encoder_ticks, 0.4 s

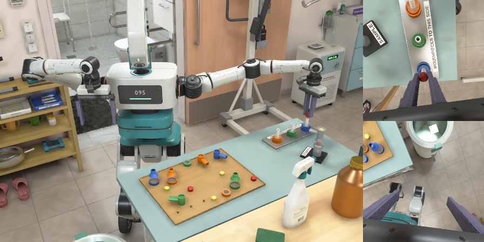R joints 133 44 -96 116 -51 98 -107, 321 -160 226, 0 0 -100, 1 -100 0, 128. L joints 66 114 -67 39 -85 98 -130, 20 822 104, 0 0 -100, -84 -55 0, 23. Torso joints 243. Base. Camera 1713 281 1030, -87 -5 -50, -5 100 -2
3567,2544,961,3371,1470,3162,836,128,2799,3345,1285,2487,1083,3162,571,23,243,0,0,2048

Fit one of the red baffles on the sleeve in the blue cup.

3567,2544,961,3372,1470,3162,836,128,2835,3352,1233,2510,1093,3139,581,18,243,0,0,2048
